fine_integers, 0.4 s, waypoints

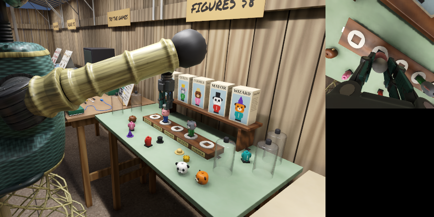R 728 6 139, 0 0 -100, 33 -94 0, 34. Base. Camera 94 -955 505, 51 80 -32, 85 -53 2
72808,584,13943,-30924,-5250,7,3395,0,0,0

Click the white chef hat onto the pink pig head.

72809,568,13553,-30935,-5253,3,2531,2,2,-2
